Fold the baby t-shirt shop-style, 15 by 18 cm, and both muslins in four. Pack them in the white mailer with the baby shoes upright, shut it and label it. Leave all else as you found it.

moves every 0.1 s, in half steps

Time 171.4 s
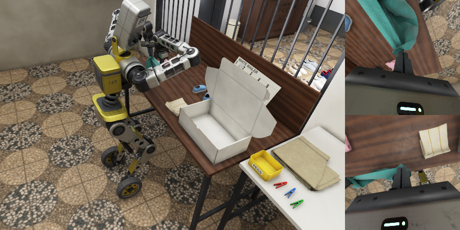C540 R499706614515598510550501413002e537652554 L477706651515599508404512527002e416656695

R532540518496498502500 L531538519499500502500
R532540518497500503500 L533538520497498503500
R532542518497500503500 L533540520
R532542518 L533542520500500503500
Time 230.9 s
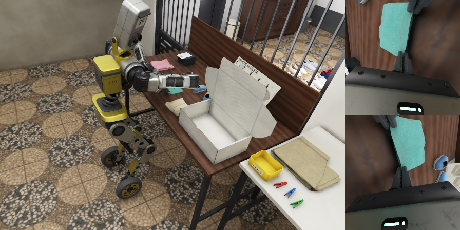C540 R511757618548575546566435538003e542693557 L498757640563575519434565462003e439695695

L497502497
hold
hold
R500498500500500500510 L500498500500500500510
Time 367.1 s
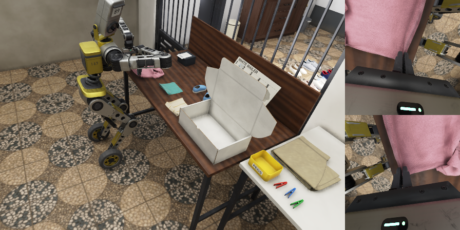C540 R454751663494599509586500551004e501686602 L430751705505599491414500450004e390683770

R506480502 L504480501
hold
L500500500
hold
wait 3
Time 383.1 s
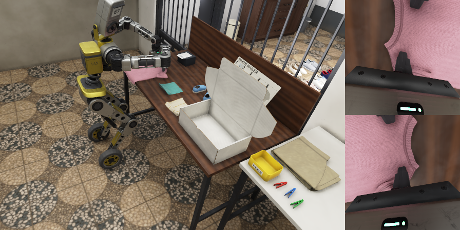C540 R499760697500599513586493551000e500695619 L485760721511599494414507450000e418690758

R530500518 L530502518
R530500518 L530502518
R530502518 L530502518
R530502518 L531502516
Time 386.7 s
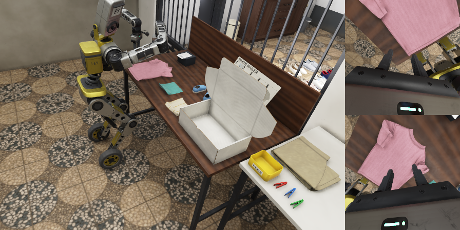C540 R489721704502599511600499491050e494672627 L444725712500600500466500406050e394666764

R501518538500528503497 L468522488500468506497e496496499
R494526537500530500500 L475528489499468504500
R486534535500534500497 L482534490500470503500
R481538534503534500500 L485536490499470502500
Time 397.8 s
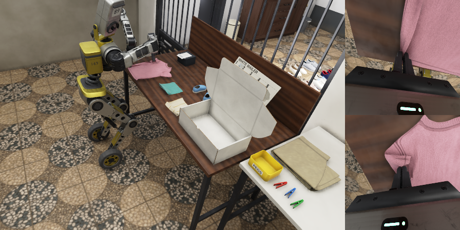C540 R477756731510599506551500414002e477688657 L429759703493600499550503414005e405675763

R506474490 L504482495507500504500
R502486494 L503488497505500504500
hold
R500500500
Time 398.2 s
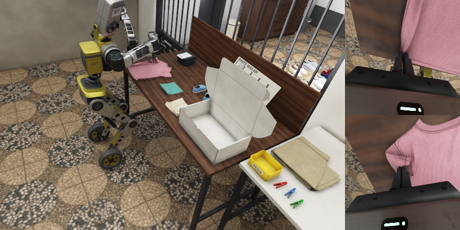C540 R478753729510599506551500414002e479686655 L430757702490599502550507414005e408673761

hold
R501498498 L500498500
R506484490504500501500 L503492497506502502500
R511468481509498505500 L504484493513502506500
R514462475510498506500 L506480490516502509500
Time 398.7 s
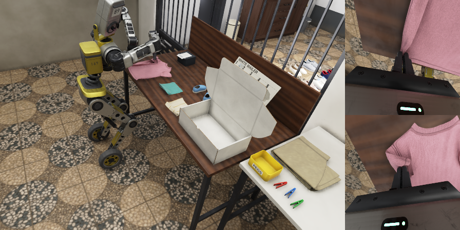C540 R479749727509599509552503414002e482684651 L430755701488599507549512414005e411671758

R515466473510498506500 L506482490518500510500
R519482469510498506500 L507490485518502510500
R524498460509498508500e536492444 L510496482519502511500
R525506458510498506500e534498442 L511500481519502511500
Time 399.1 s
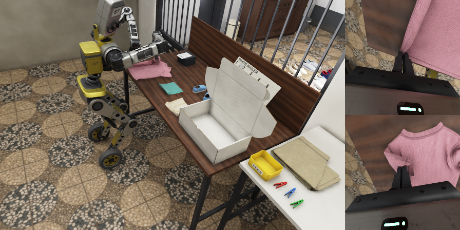C540 R484745719503598518552514416002e490681640 L433752698479595523546530417004e422668748

R524510460509500505500 L511502481519502511500
R520522465506500505500 L509508484518500510500
R519532469505500504500 L506512490515500510500e536504452
R518540470503500503500 L505516491515502510500
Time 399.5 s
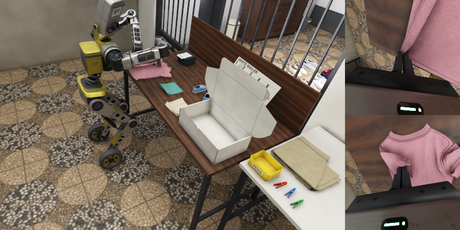C540 R489750711500597523552519417002e496683629 L434754695472589535543544421004e431668737

R516536472504500501500 L506516490515502507500
R510522482 L504510493
R502508494
L499500502500500500500
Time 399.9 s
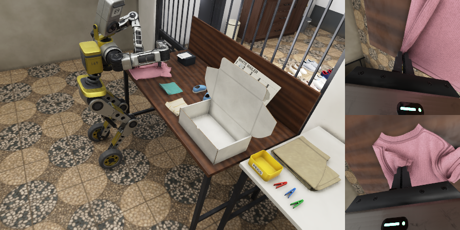C540 R491754708500597524552521417002e498686624 L435756694470587540541549423004e435670731

hold
hold
L500502500
R500510500496500499500 L499508502
R501520498493500496510 L499512502498500499509
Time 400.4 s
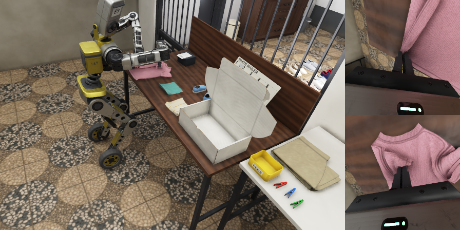C540 R491756708500598522552519417002e498686625 L435757694470587540541549423005e436670731

R504518495491500495509 L501508498490500494500
R507506492490502494510 L504500493479498487512
R505500491488502492500 L505498491472498484500
R504500493488502492504 L506498490472498484500
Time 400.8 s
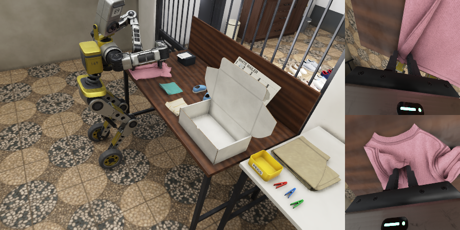C540 R492757707505599515552510415022e496686629 L435757693477593527545535418026e431670738

R504500493490502494500 L509500487472498484500
R504498493491500495504 L510502485472498484504
R505496494493500496500 L507504485472498486500
R504496495493502496500 L509504484475498486500
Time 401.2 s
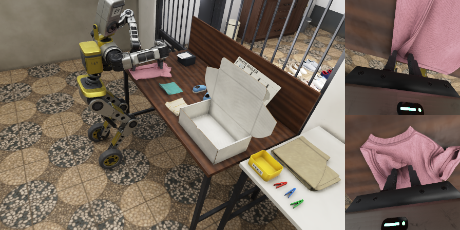C540 R493757705509599508551502414030e495685631 L438758689489599504549509414030e424672748

R501492496 L510504482482498490500
R500486497 L511502481491498495500
R503484497 L511502481494500498500
R501484498500500500505e497484500 L510500482496500499500
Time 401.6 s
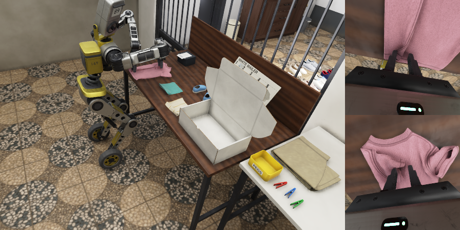C540 R493754704510599506551500414030e495683631 L440758685493600497550500414030e423674750

R501476498 L507484485
R501470496500500500505 L505468491e497476492
R502466494 L504460495
R503464497500500500512 L505458494500500500515
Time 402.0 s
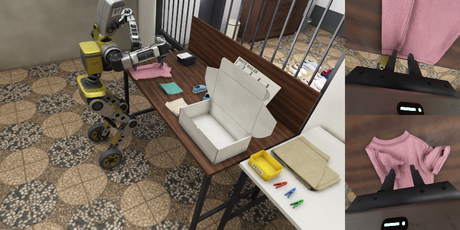C540 R493748704510599506551500414041e494679630 L441752683494600496550500414030e423671749

R511454499 L512452495
R520444499500500500513 L521446494500500500515
R523438498 L526442494
R521436500500500500512 L525440495500500500515
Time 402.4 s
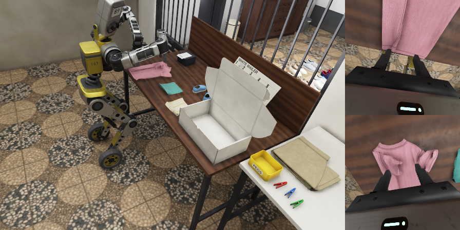C540 R497737703510599506551500414065e494675628 L445741682494600496551500414060e421666748

R521438500e491470498 L525440495
R521438500500500500513 L525442495500500500515
R521438500 L526442494
R518444500 L524446494
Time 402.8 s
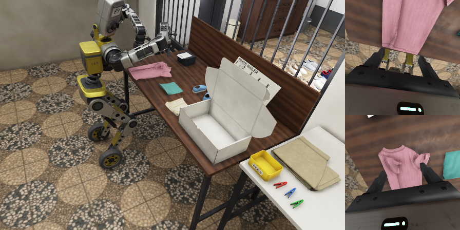C540 R501723703510599506551500414090e492669628 L451727681494600496551500414090e420661746

R511466499 L514466496
R504488498
hold
hold
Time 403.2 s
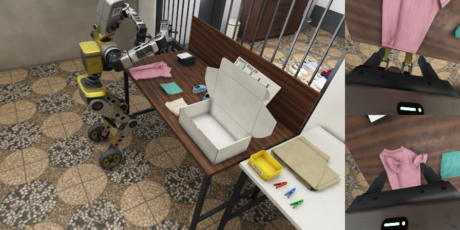C540 R503718703510599506551500414090e492668628 L453723680494600496550500414090e420660745

R503526481499506502490 L499524486500500500489
R506550460499514502481 L499546470500500500478e525506477
R509560450499516504500 L499554462
R508556451499516504491 L497550463500500500489
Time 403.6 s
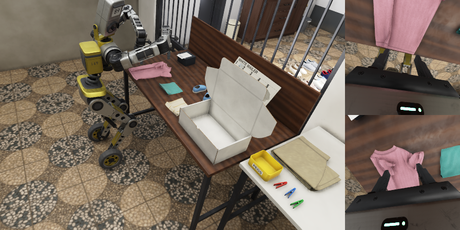C540 R504728695509600505543500410062e495671621 L452732674494600496550500414057e425661741

R507556453497516503500e516518461 L499552465
R508556451497516503491e513514461 L499552465500500500489
R508556451499518504500e513518458 L499552465
R508558451499518504491e511520459 L500552463498500499488
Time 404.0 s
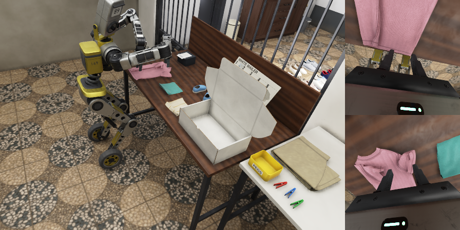C540 R506739686507600503532500405053e498675613 L452742667493600497550500414046e432666734

R508558451499516504500 L499552465
R507552456499514502500 L498548466
R504542471499508502500 L500538479
R502530491 L501526493
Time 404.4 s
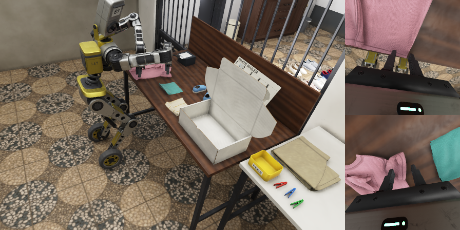C540 R507750677505600501523500403044e500680606 L452753661494600496550500414034e438671727

R500526500 L499522502
R499526502 L499522502
R499524502 L500522500
R500522500 L500520500
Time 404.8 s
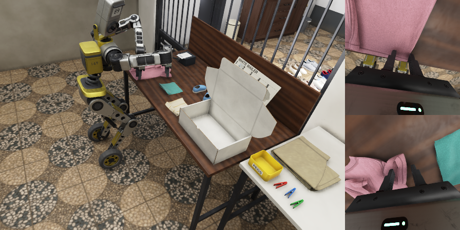C540 R507757677505600501523500403044e501683606 L452758661494600496550499414034e439673727

R500518500 L500516500
R500512500 L500510500
R500508500 L500508500
R500508500 L500508500
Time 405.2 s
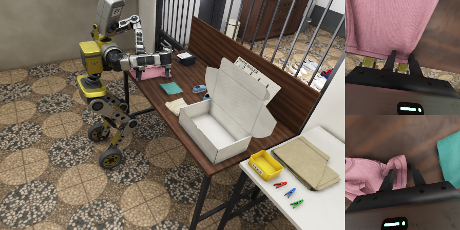C540 R507759677505600501523500403044e501684607 L452760661494600496550499414034e439675726

hold
hold
R500502500500502500493 L500508500500500500495
hold
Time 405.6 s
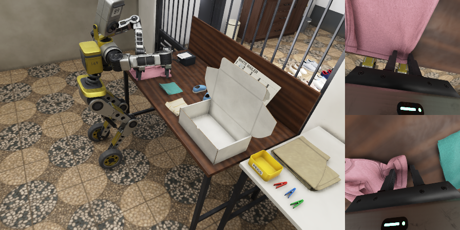C540 R507760677505600501522500402037e501684607 L452760661494600496551500414029e439675726

R500500500
hold
R502500501500500500494 L500508500500500500495
hold
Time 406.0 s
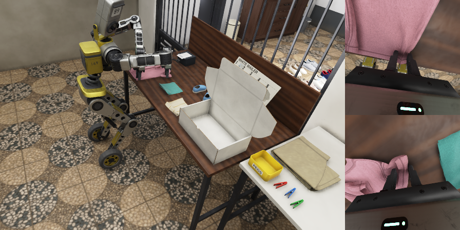C540 R507760677505600501522500402032e501684607 L452760661494600497551500414025e439675726

hold
hold
R501500498500500500493 L500506500499500502494
hold
hold
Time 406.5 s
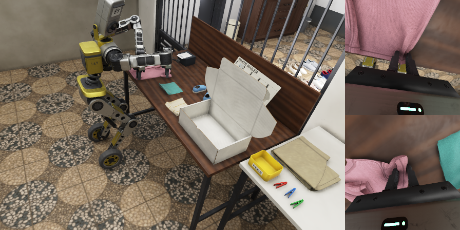C540 R507760677505600501522500402025e501685607 L452760661494600497551500414019e439675726

R500500500500500500494 L500508500500500500495
hold
R500500500500500500493 L500508500500500500495
hold
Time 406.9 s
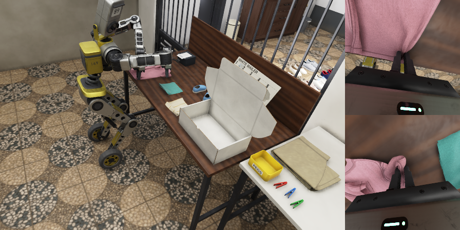C540 R507760677505600501522500402012e501684607 L452760661494600497551500414010e440675726

R500502500500500500496 L500508500499500502497
hold
R500502500500500500495
hold
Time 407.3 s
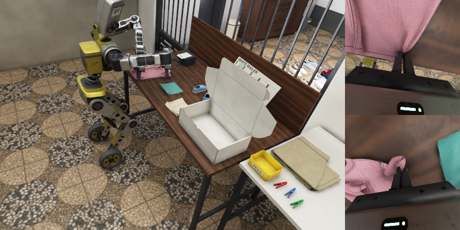C540 R507760677505600501522500402004e501684607 L452760661494600497551500414006e439675726

hold
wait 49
R502498501500498500500 L499506502498500499500
R498488506500494500500 L497498503497500497500
R494476510500488500500 L497490503493500496500e490488515
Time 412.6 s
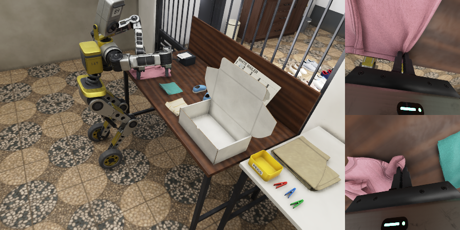C540 R507758677505600501525500403004e501684607 L452760661495600495551498414006e439675727

R492468512500486500500 L498484506491500495500
R495468512500486500500 L498482506493500496500
R498482506 L499488502
R499494502
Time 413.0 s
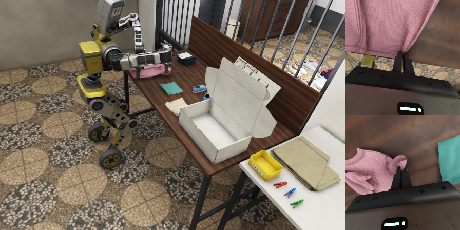C540 R506753679505600502532500405004e500682608 L451757662497600491551493414006e437672731

L500500500
hold
R500500503500498500500 L499498502498500499500
R492488512496492499500 L499494504493500496500
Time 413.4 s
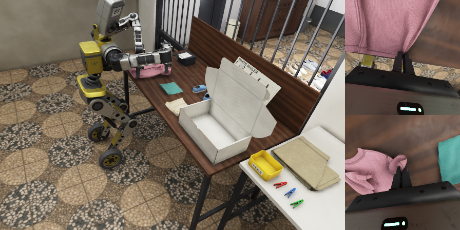C540 R505752680505600501533500406004e500682608 L451756662498599490551492414006e436672731

R486474522491488498500e491478537 L498488506485498493500
R484468528488486495500 L495484509484498491500
R482470530488484495500 L495482509484498491500
R481484534488482495500 L494490510482498490500
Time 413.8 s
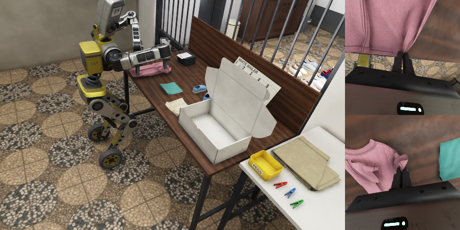C540 R502746686508599494543491410004e498677617 L450753664505597478551478417006e431672739

R476496540488480492500 L493498515481498489500
R473504543487480491500 L491500516481500489500
R475506544487480491500 L490502515481500489500
R477516539487482491500 L492506512482498490500
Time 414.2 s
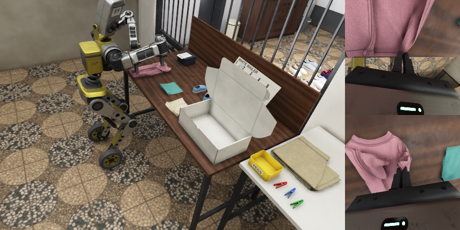C540 R496747695516598486555479419004e494677631 L448753667514592464549462422006e423675750

R480526535489486491500 L494510510484498491500
R480532535489488491500 L495514509484498491500
R480530533491488492500e470514553 L496512507485498493500e474522527
R489518519494492495500 L496508505491500495500e484510515
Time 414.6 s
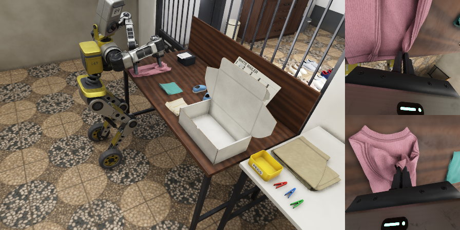C540 R492753702524595480561469427004e487681643 L447756669520587454547451427006e417680757

R498504506 L499502502
hold
hold
hold
R499502502
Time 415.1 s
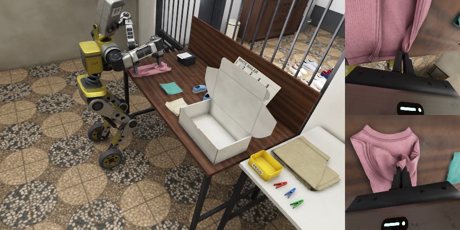C540 R492753703524595480561469427004e487681645 L447756669520586454547450427006e416681758

R496510510 L501506498
R494518519500500503510 L501512498502500501507
R493514518508498507500 L497510503510500506500
R492504512514498512512 L496502507524502512513
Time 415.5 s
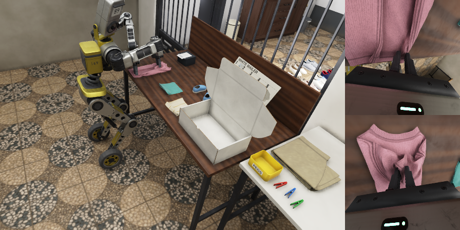C540 R490756706521596484562474426025e486683646 L447757669517589458548456424025e418681757

R495500509517500514500 L495498509528502516500
R495500509517500514503 L494498510528502516500
R494502510517498514500 L492500512527502515500
R494502510515498513503 L492502512528502516504
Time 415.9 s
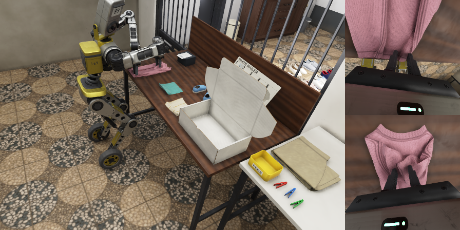C540 R489756708510599496565490424032e490685641 L445757672505597478551479417030e425674748

R494504510514498512500 L492506512528504516500e531478452
R495502512512500510500 L492504512527504515500
R494502510508500507500 L493502515518500510500
R492502512 L491502516507500504500
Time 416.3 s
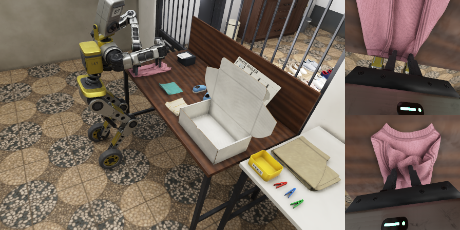C540 R488756710504600503565500424032e492687638 L444758674495600494551497414030e430670740

R491502513 L490502518503500503500
R492498512500500500503 L491498516503500503500
R496482507500498500500 L494484510
R499464504500496500504e496474499 L496470507
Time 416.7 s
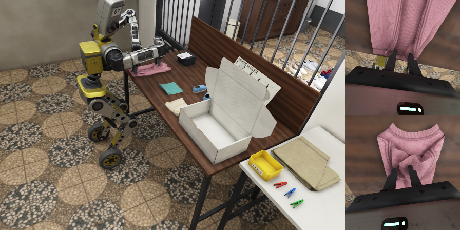C540 R487754712504600503566500425032e491687640 L442756677494600496551499414030e428669742

R499456502501496498500 L498462506
R500456500501494498510 L498460509501502498507
R506456490500486500500 L500460518501514498500
R516456479499476502506 L505460528501526498512
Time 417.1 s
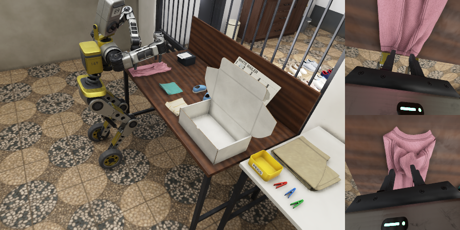C540 R487744711504600504572500431048e491681638 L442747681495600497544499410044e423665745

R521456473500472500500 L507462535501530498500
R521456473500470500505 L507462535500530497506
R518458473500470500500 L508460533500530497500
R518458473500472500506 L507460535500530497507e465488520
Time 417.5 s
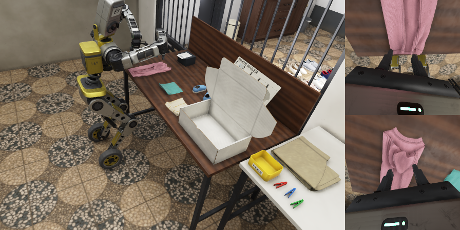C540 R491736706503600505585500447053e493677631 L443739687496600498526499403050e416664751

R521458473500472500500 L507462535501530496500e465490520
R519456474500472500506 L507462535503530497507
R519456474499472502500 L510460535501530498500
R519458474499470502505 L508460533500530497506
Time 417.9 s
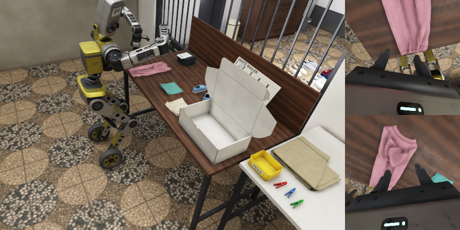C540 R496726700501600505594501466065e495674625 L445730695498600499503499400064e408663756

R521458473498470499500e501480474 L507462535501530496500
R518458473498472499503 L508462533501530496503
R508472478501474498500 L513472527500532497500
R499488483503474500503 L519484524500532497503
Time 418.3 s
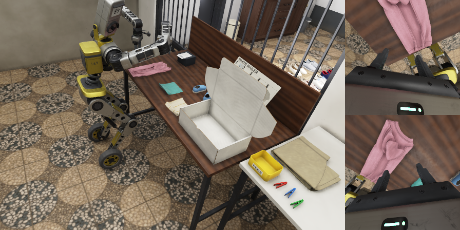C540 R499718694501600506599500490076e496671620 L447722703501600499476499403076e402663759

R496494483501474498500 L522488524501532496500
R493494483501474498503 L523488522500532494503
R493494483503474497500 L521488521500532494500
R496494483501474498503 L521488521501534496503e493504505
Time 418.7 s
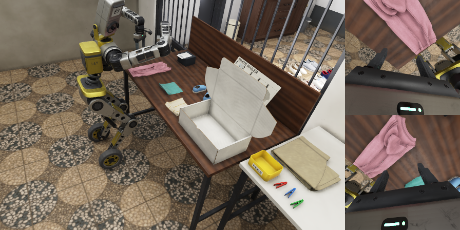C540 R498716690501600508599498510082e497672615 L452720708504600498453500412082e401666761

R496494483503474500500 L521488521501534496500e495502503
R495494485503474500503 L521486521498532496503
R495494485501474498500 L521486521498532496500
R493494483501474498500 L521488521500532494500
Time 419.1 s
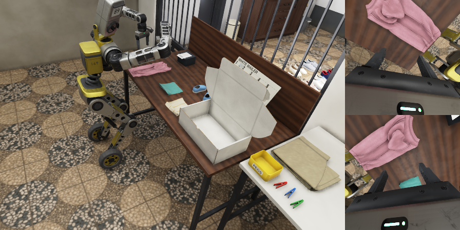C540 R497715687500600509596497527085e498672611 L456717712506600496435502424085e400667762

R494494482503476497500e501496477 L521488521500532494500
R496494483503476497505e501498480 L521488521501532496505
R495492485501474498500e502500483 L520488523501532496500
R495494485503476500500e502502483 L520488520498530496500
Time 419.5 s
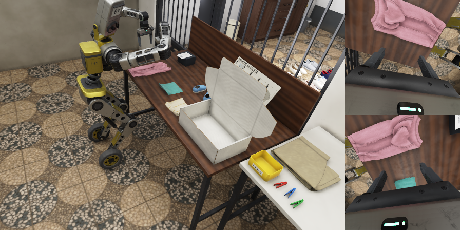C540 R495714684500599511589495545090e498672607 L461714717509599495418504442090e399669763

R495496490500486500500 L512492510500520497500
R498500496500494500500 L505498504
R500500500
hold
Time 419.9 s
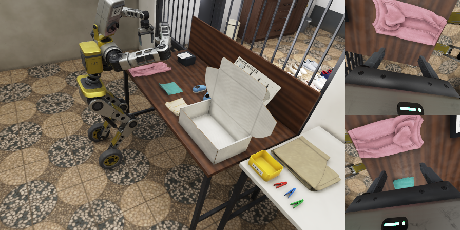C540 R495713682499599512586495551090e498672605 L463713718510599494414505450090e399670764

R502504504500500500491 L503504500500500500491
R510528516 L523528504498500499500
R518554529502500501487 L546554511498500499490
R522568535 L556568514498500499500
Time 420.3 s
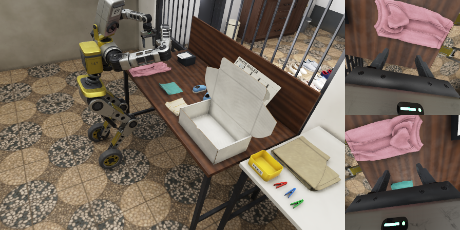C540 R497719686499599512586495552072e499676608 L467719719510599493414505450072e403673763

R523566538503502500490 L558566513498500499490e533526492
R521564537 L556566512500500497500e533524489
R521566537503500500491 L556566512500500497491e535528488
R521566537 L556566514
